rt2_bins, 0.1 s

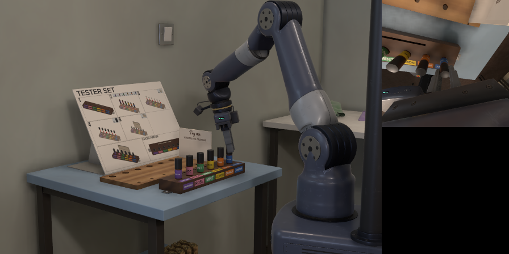R 391 -282 883, -21 -4 -98, 18 -98 0, 20. Base. Camera -87 1387 1240, 34 -93 -16, -94 -35 0

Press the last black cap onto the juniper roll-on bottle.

0 128 128 128 128 128 128 171 128 128 128
